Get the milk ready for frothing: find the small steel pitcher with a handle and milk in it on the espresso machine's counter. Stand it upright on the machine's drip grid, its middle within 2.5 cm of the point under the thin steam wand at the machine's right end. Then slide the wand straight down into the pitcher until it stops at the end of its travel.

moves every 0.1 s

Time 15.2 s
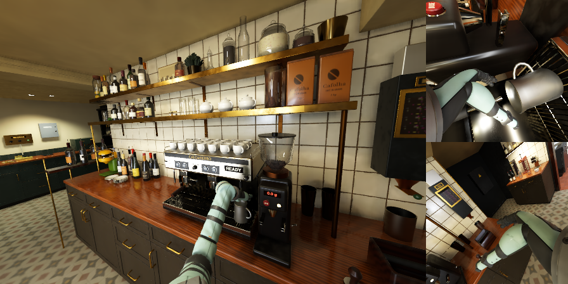C508 R591542228500524597598519495081t513490603i518589604m503590605e593585149 L533609430498563577400500497081t513510603i518411604m503411605e482616342

hold
hold
hold
hold
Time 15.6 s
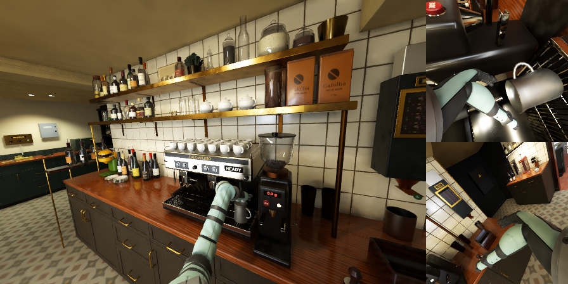C508 R591542228500524597598519496081t513490603i518589604m503590605e593585149 L533609430498564577400500497081t513510603i518411604m503411605e482615342

L499497499
hold
hold
hold
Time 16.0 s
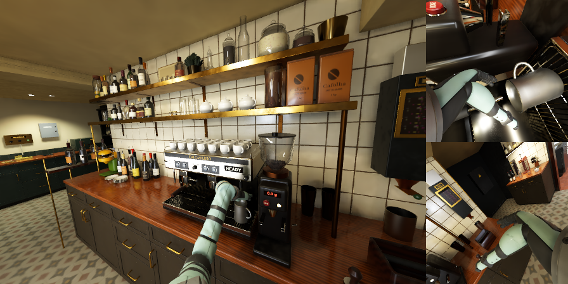C508 R591542228500524597598519495081t513490603i518589604m503590605e593585149 L533608430498564577400500497081t513510603i518411604m503411605e482615342

L499496498503501500500t500495501i500508501m500505500
L499493498505501500500t500489501i500514501m500511500
L499490498508502500500t500489501i500514501m500512500
L499486497512502500500t500488500i500511500m500512500
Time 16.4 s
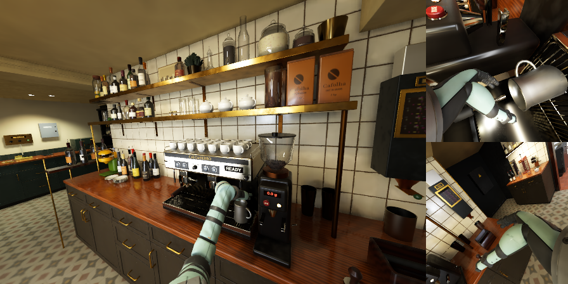C508 R591542228500524597598519495081t513490603i518589604m503590605e593585149 L533606430500558582400500499067t513501605i518424606m503420605e480616341

L499484497515502499500t500489500i500511500m500512500
L499484498516503499500t500488500i500510500m500512500
L499483498516503500500t500488500i500510500m500512500e497507493
L499484498515503500500t500490500i500505500m500505500e498507493
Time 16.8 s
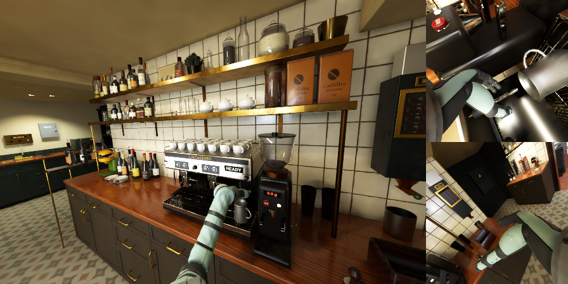C508 R591542228500524597598519495081t513490603i518589604m503590605e593585149 L533599430503537593400500503040t513488605i518437606m503435606e478620338

L499484498515503499500t500497500i500504500m500505500
L500483498515503499500t500497500
L500482500514502499500t500497499i500504499
L500483503512501499500t500489498i500508498m500504499
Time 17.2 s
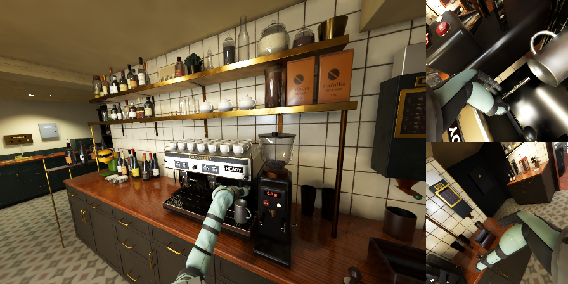C508 R591542228500524597598519496081t513490603i518589604m503590605e593585149 L533591430507516599400500507030t513482605i518441605m503440605e476621336

L500486503508501500500t500498500i500501500m500501500
L499490502505501500500t500502501i500497501
hold
Lt500502500
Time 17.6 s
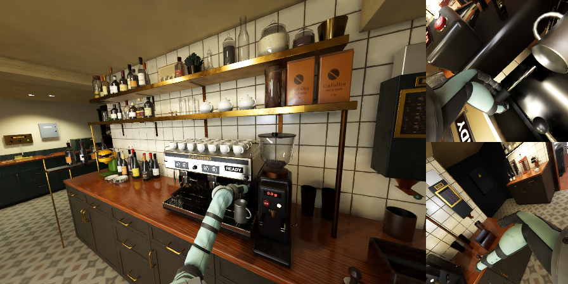C508 R591542228500524597598519496081t513490603i518589604m503590605e593585149 L533587431508507599400500508027t513480605i518441606m503441605e475620337

hold
hold
L500497499t500495500i500506500m500505500
hold
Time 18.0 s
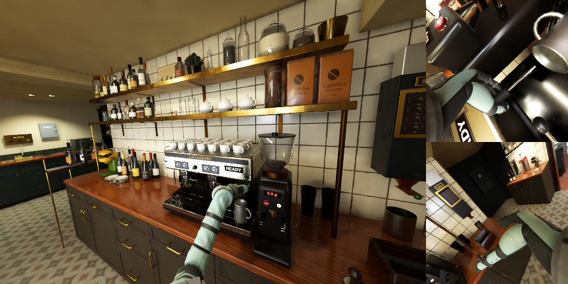C508 R591542228500524597598519495081t513490603i518589604m503590605e593585149 L533587431508507599400500508026t513480604i518442606m503442606e476620337

Li500507500m500506500
Lt500496500i500507500m500506500
Lt500496500i500507500m500506500
Lt500496500i500502499m500501499
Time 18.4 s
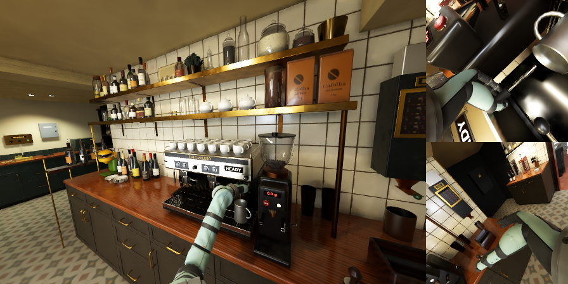C508 R591542228500524597598519495081t513490603i518589604m503590605e593585149 L533587431508507599400500508015t513475605i518448607m503448606e476620337

Lt501490497i499510496m500504498
Lt502479492i499516493m500507496
Lt503471486i499522490m501511495
hold
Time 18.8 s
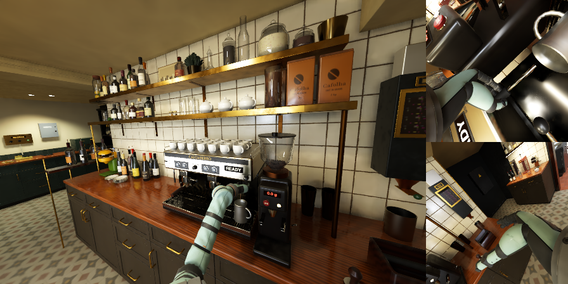C508 R591542228500524597598519495081t513490603i518589604m503590605e593585149 L533587432508507599400500508012t513473604i517449606m503449605e476620337

L499499497499500500500i499523490m501511495
L499501497497500500500
L499506497493500500500e504501500
L499512497489500501500
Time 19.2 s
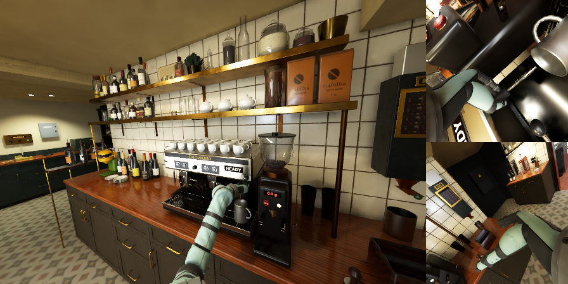C508 R591542228500524597598519495081t513490603i518589604m503590605e593585148 L533589432508513599400500508011t512473604i517449606m504449605e476620338

L499517497485500502500
L498519497483500502500
L498520498482500501500
L499520498481500502500
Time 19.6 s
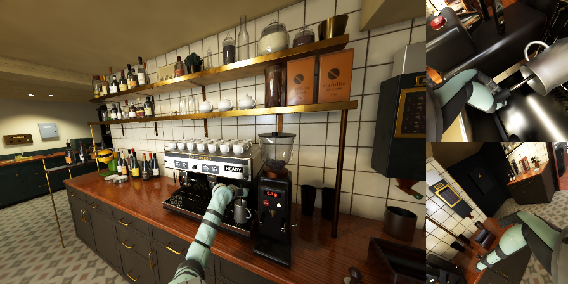C508 R591542228500524597598519495081t513490603i518589604m503590605e593585148 L533599432508536593400500508011t513472604i517449606m504450605e476617339

L499519497482500502500e505493507
L499518497484500501500
L499516497487500501500
L499512496491500501500
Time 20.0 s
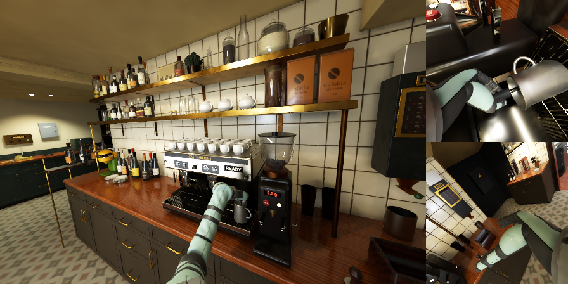C508 R591542228500524597598519495081t513490603i518589604m503590605e593585148 L533608432507557582400500508010t513472603i517449606m504451604e477614342

L499509496494500501500i499524489m499508497
L499507496
L499504495498500500500
hold
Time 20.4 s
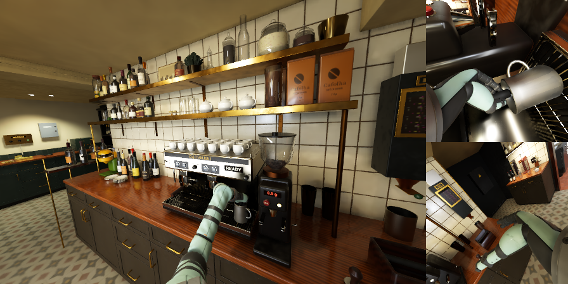C508 R591542228500524597598519495081t513490603i518589604m503590605e593585148 L533612432506561579400501508009t512472603i518448606m503452605e478614342

hold
hold
L499500496t503486495i499513495m501503498
L499499497t501500500i499500500m500501500
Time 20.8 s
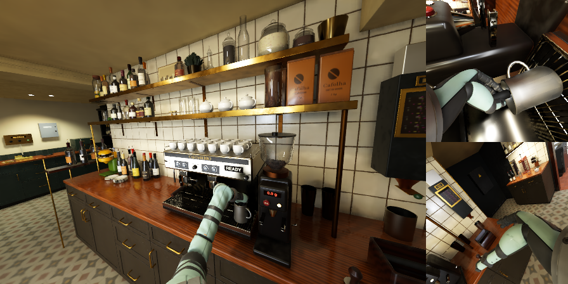C508 R591542228500524597598519495081t513490603i518589604m503590605e593585148 L533612432507562579400501508010t511472603i518448606m502451605e478614342

Lt500501500i500499500m500499500
L499497496t500501500i500499500m500499500
L497495492t501501499i500498499m500498499
L496492486499500501500t501502500i500498500m500498499
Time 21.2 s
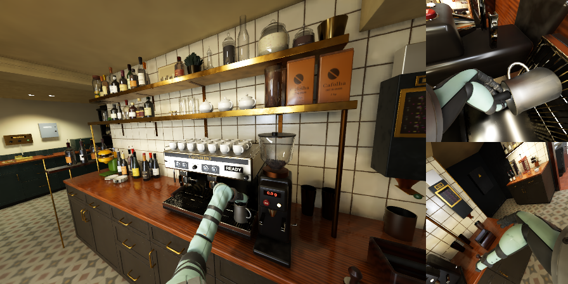C508 R591542228500524597598519495081t513490603i518589604m503590605e593585148 L533612430506562578400500508016t511475604i518446606m502447606e477614342

L493487476498500501500t501508500i500491499m500493498
L490482467498500500500t501513501i500488499m501487498
L489480462497500500500t501517501i500485499m501484500e483505492
L489480460496500500500t501518501i500484500m501483501
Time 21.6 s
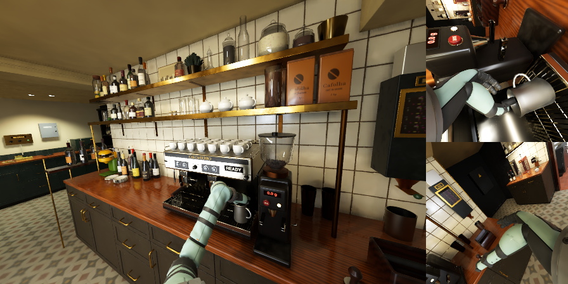C508 R591542228500524597598519496081t513490603i518589604m503590605e593585149 L529605418506564576400500508039t512486604i518434605m503435604e470616339

L490481461496501500500t501519500i500484500m501483501
L491482465497501500500t501516499i500483499m501482500
L493486474498500500500t500513498i500487498m500486500
L495491483498500500500
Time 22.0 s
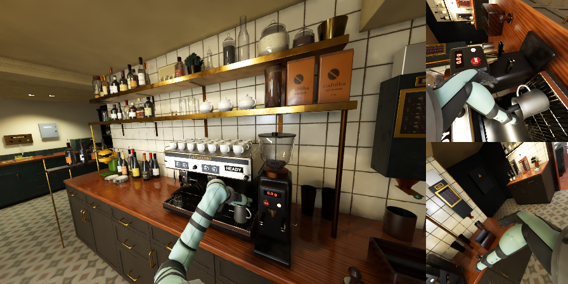C508 R591542228500524597598519496081t513490603i518589604m503590605e593585149 L526598403506567574400500508081t513507604i518413605m504414605e462615338

L497495492
L499497497m500499500
hold
hold
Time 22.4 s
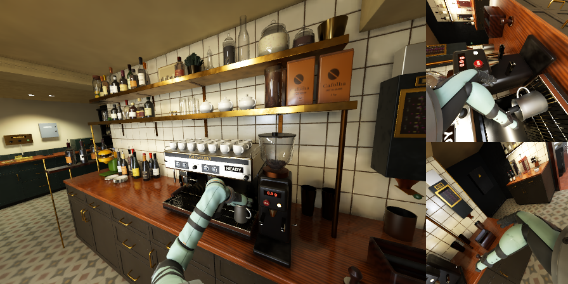C508 R591542228500524597598519496081t513490603i518589604m503590605e593585149 L525598401506568573400500508081t512510603i518411604m503411605e461614338

hold
hold
hold
hold
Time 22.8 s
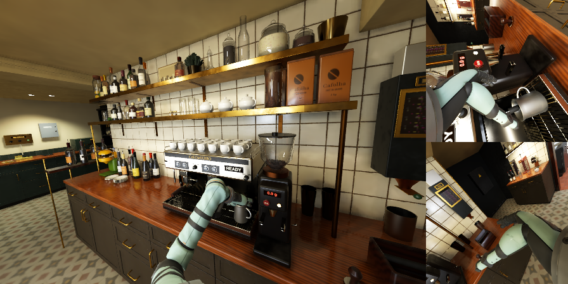C508 R591542228500524597598519496081t513490603i518589604m503590605e593585149 L525598401506568573400500508081t512511603i518411604m503411605e461614338

hold
hold
hold
hold
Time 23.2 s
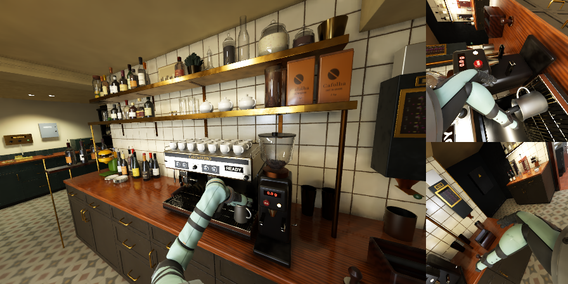C508 R591542228500524597598519495081t513490603i518589604m503590605e593585149 L525598401506568573400500508081t512511603i518411604m503411605e461614338

hold
hold
hold
hold
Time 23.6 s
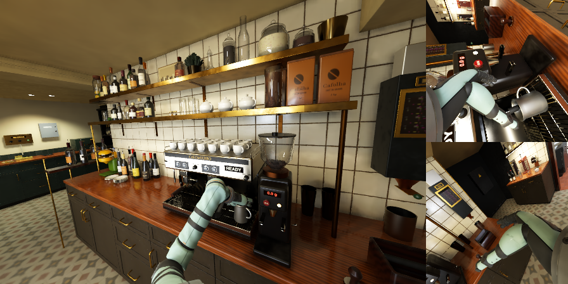C508 R591542228500524597598519495081t513490603i518589604m503590605e593585149 L525598401506568573400500508081t512511603i518411604m503411605e461614338

hold
hold
hold
hold
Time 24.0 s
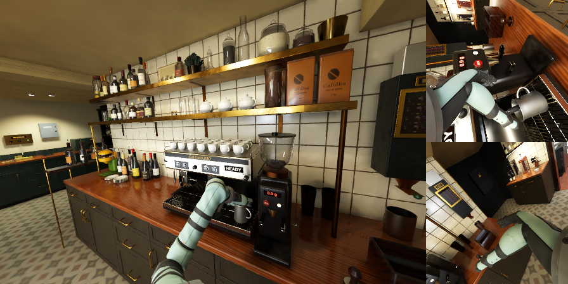C508 R591542228500524597598519496081t513490603i518589604m503590605e593585149 L525598401506568573400500508081t512511603i518411604m503411605e461614338

hold
hold
hold
hold
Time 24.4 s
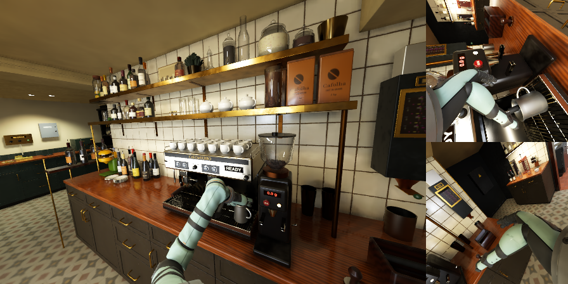C508 R591542228500524597598519495081t513490603i518589604m503590605e593585149 L525598401506568573400500508081t512511603i518411604m503411605e461614338

hold
hold
hold
hold
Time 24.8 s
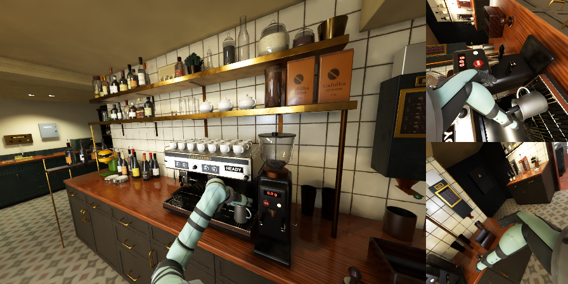C508 R591542228500524597598519496081t513490603i518589604m503590605e593585149 L525598401506568573400500508081t512511603i518411604m503411605e461614338

hold
hold
hold
hold
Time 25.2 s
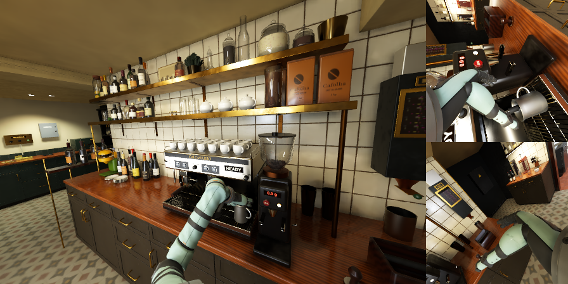C508 R591542228500524597598519495081t513490603i518589604m503590605e593585149 L525598401506568573400500508081t512511603i518411604m503411605e461614338

hold
hold
hold
hold
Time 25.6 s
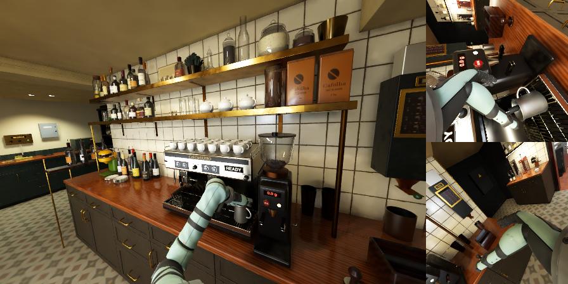C508 R591542228500524597598519495081t513490603i518589604m503590605e593585149 L525598401506568573400500508081t512511603i518411604m503411605e461614338

hold
hold
hold
hold
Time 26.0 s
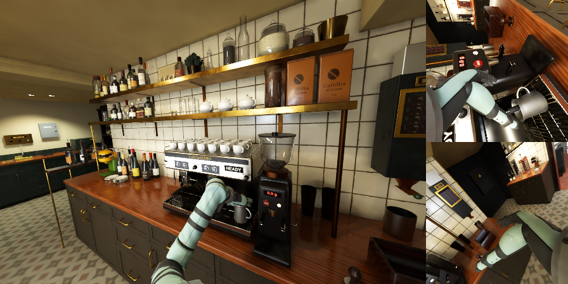C508 R591542228500524597598519495081t513490603i518589604m503590605e593585149 L525598401506568573400500508081t512511603i518411604m503411605e461614338

done
